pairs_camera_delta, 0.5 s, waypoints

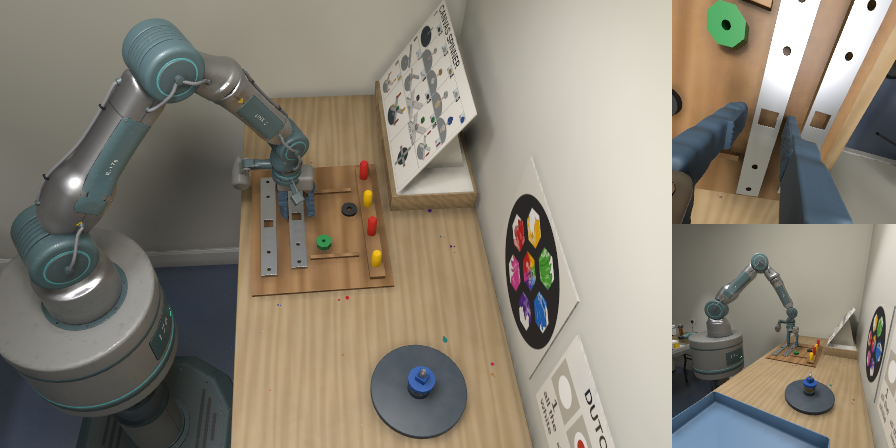R -119 -31 1542, -5 60 80, -99 4 -9, 46. Base. Camera 1260, 0 -60 -80

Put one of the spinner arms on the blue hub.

position x=+0 y=+12 z=+17 | base forward=+0 left=+0 turn_left=+0.0
